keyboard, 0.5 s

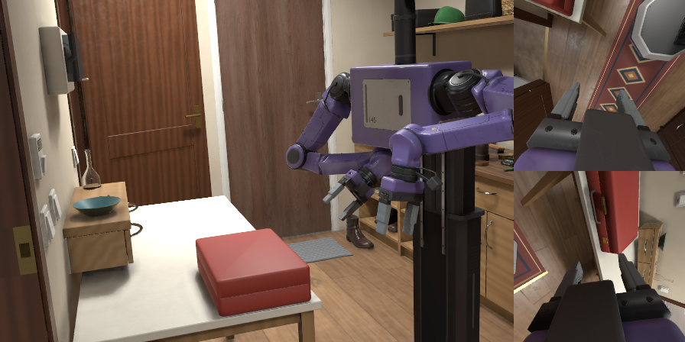R 212 462 1630, -76 62 -21, -60 -79 -15, 68. L 305 418 1259, -20 98 -5, 89 20 42, 70. Base. Camera 619, -1 20 98, 100 7 0

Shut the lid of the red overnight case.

-
